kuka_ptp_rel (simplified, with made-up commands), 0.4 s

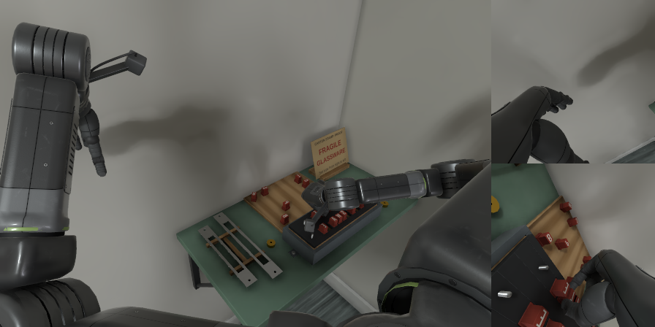R joints 38 42 -67 117 4 -98 52, 420 -240 80, 2 -49 -87, 100 0 2, 6, tips 15 33 124, 15 62 125, 7 45 63, -10 43 56, -22 42 51. L joints 75 39 -34 91 51 -104 27, 556 288 413, 0 0 -100, -100 0 0, 96, tips 15 12 123, 21 -106 124, 4 -106 125, -13 -107 122, -28 -104 102. Torso joints 351. Base. Camera 18 349 704, 66 -51 -56, -61 -79 0

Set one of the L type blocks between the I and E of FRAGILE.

R: PTP_REL {A1 0.05, A2 -0.04, A3 0.02, A4 -0.26, A5 0.06, A6 0.19, A7 -0.06}
R: GRIP(4.9)
R: SET_thumb({thumb_x -0.8, thumb_y -13.9, thumb_z 4.1})
R: SET_index({index_x -2.0, index_y 14.0, index_z 4.1})
L: PTP_REL {A1 0.02, A2 -0.07, A3 -0.05, A4 -0.19, A5 -0.05, A6 0.08, A7 -0.08}
